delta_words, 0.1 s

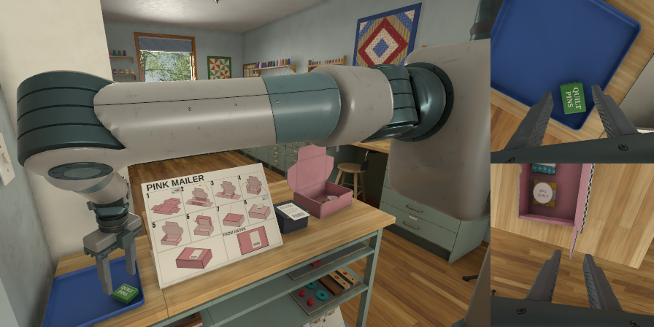R 430 310 1200, 2 100 -2, -59 2 81, 36. L -339 489 536, -10 99 4, 40 0 91, 63. Base. Camera 544, 0 30 95, 100 1 0

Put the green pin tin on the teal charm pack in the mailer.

R right 0 L right 1 down 31 near 1 tipaway 0 close 3 B500500500
